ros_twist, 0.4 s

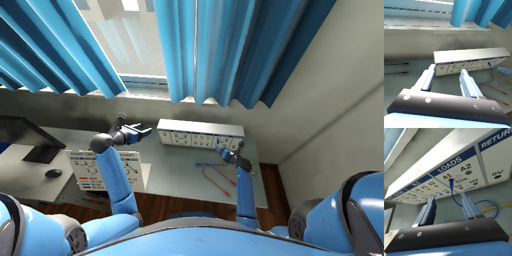R 517 -216 179, 78 25 -58, -5 -89 -46, 60. L 533 223 394, 72 -39 -57, -47 -88 0, 60. Base. Camera 104 -4 940, 61 -3 -79, -5 -100 0

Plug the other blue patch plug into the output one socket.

right_twist: {linear: {x: -0.080, y: 0.056, z: 0.007}, angular: {x: -0.24, y: -0.11, z: 0.64}}
right_gripper: {position: 0.060}
left_twist: {linear: {x: 0.000, y: 0.000, z: 0.000}, angular: {x: 0.00, y: 0.00, z: 0.00}}
left_gripper: {position: 0.060}
cmd_vel: {linear: {x: 0.000, y: 0.000}, angular: {z: 0.000}}
